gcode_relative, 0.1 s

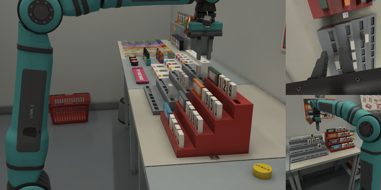R 607 339 201, 0 -1 -100, -95 -30 0, 26. Camera 624 -823 432, -19 93 -31, 98 20 -1

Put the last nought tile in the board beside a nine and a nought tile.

G91 G1 X-3.8 Y13.2 Z-5.1
